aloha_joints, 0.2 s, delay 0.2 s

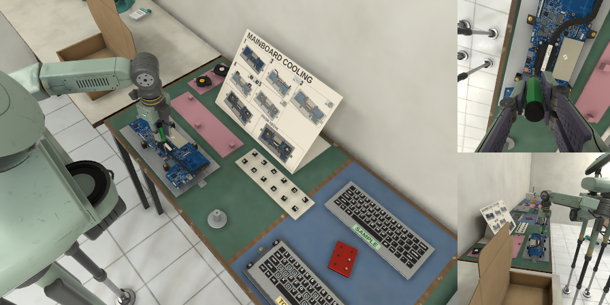R joints -102 110 70 132 62 91 -140, 505 162 145, 0 0 -100, 96 28 0, 20. Torso joints 616. Base. Camera 227 -493 974, 38 45 -81, 76 -65 0
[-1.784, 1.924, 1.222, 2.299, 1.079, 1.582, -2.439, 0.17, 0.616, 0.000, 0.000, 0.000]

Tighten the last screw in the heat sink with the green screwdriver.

[-1.724, 1.789, 1.170, 2.299, 1.141, 1.713, -1.560, 0.00, 0.614, 0.000, 0.000, 0.000]
